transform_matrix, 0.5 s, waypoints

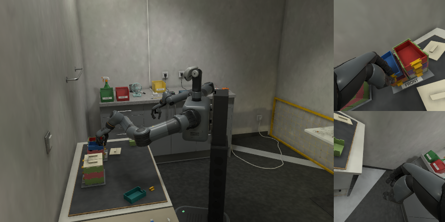R 427 -412 964, -3 1 -100, 98 -19 -3, 26, tips 17 26 123, 25 68 125, 6 68 124, -13 40 66. L 668 162 953, 2 -13 -99, -89 -45 4, 3, tips 16 -37 124, 24 -55 125, 6 -57 124, -14 -42 56. Base. Camera -81 1671 1681, 19 -94 -29, -98 -19 -1
right matrix: 0.191 0.981 -0.028 0.427 0.982 -0.191 0.006 -0.412 0.000 -0.029 -1.000 0.964; gripper: 0.026; thumb: 0.017 0.026 0.123; index: 0.025 0.068 0.125; middle: 0.006 0.068 0.124; ring: -0.013 0.040 0.066
left matrix: 0.456 -0.890 0.017 0.668 -0.882 -0.454 -0.128 0.162 0.121 0.044 -0.992 0.953; gripper: 0.003; thumb: 0.016 -0.037 0.124; index: 0.024 -0.055 0.125; middle: 0.006 -0.057 0.124; ring: -0.014 -0.042 0.056
base: 0.000 0.000 0.000

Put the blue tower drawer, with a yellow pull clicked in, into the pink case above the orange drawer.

right matrix: 0.191 0.981 -0.028 0.427 0.982 -0.191 0.006 -0.411 0.000 -0.029 -1.000 0.965; index: 0.025 0.068 0.124; ring: -0.013 0.041 0.066
left matrix: 0.466 -0.884 -0.027 0.664 -0.885 -0.466 -0.024 0.157 0.009 0.036 -0.999 0.948; gripper: 0.000; thumb: 0.024 -0.071 0.107; index: 0.023 -0.038 0.118; middle: 0.006 -0.044 0.118; ring: -0.013 -0.042 0.056
